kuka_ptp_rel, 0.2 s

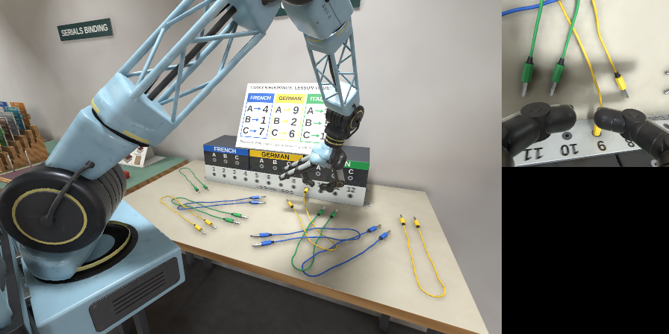R joints 35 42 32 99 -7 45 -119, 739 -69 109, 3 28 -96, -41 88 24, 16, tips 0 -21 158, 30 125 157, 0 19 160, -30 125 157. Torso joints 477. Base. Camera 6 -466 501, 66 66 -36, 70 -72 -2

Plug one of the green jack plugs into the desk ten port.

PTP_REL {A1 0.73, A2 -1.86, A3 -1.84, A4 0.31, A5 -2.73, A6 -0.59, A7 -0.55}
